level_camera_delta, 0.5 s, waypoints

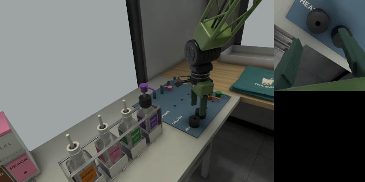R 198 417 538, 0 100 0, -15 0 99, 62. Base. Camera 500, -6 49 87, 99 13 0

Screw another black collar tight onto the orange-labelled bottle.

R489569499 B500500500
